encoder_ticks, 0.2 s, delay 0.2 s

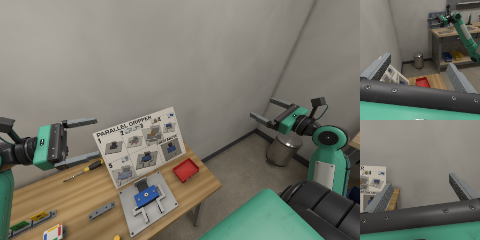R joints -14 24 69 134 81 -67 145, 377 -566 398, 100 3 -7, 5 -97 23, 110. L joints 34 19 -16 115 103 -73 129, 504 31 419, -7 -99 -7, -96 9 -26, 110. Torso joints 707. Base. Head -29 38. Camera 130 -46 710, 68 -38 -62, -49 -87 0
1889,2325,2839,3575,2970,1288,3696,110,2440,2270,1865,3362,3219,1213,3517,110,707,0,0,2048,1716,2484

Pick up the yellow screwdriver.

1889,2324,2839,3577,2970,1288,3697,110,2440,2270,1866,3362,3219,1213,3516,110,707,9,-15,2049,1716,2484
